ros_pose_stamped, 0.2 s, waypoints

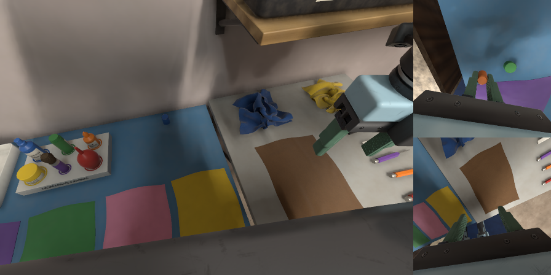R 313 -250 232, 2 0 -100, -15 -99 0, 70. L 117 637 44, -2 0 -100, 96 -27 -2, 20. Base. Head -8 56. Camera 198 -10 478, 55 -8 -83, -14 -99 0
right_pose: {position: {x: 0.3135, y: -0.2500, z: 0.2321}, orientation: {x: -0.997, y: 0.073, z: -0.008, w: 0.001}}
right_gripper: {position: 0.0703}
left_pose: {position: {x: 0.1169, y: 0.6373, z: 0.0439}, orientation: {x: -0.797, y: -0.603, z: 0.006, w: 0.005}}
left_gripper: {position: 0.0199}
base: {forward: 0.0000, left: 0.0000, turn_left: 0.000}
head: {pan: -0.139, tilt: 0.976}

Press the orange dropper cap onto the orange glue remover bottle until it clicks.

right_pose: {position: {x: 0.3144, y: -0.2504, z: 0.2322}, orientation: {x: -0.997, y: 0.074, z: -0.003, w: 0.003}}
left_pose: {position: {x: 0.1478, y: 0.6165, z: 0.0662}, orientation: {x: -0.823, y: -0.568, z: 0.007, w: 0.003}}
left_gripper: {position: 0.0000}
base: {forward: 0.0000, left: 0.0004, turn_left: 0.000}
head: {pan: -0.140, tilt: 0.975}
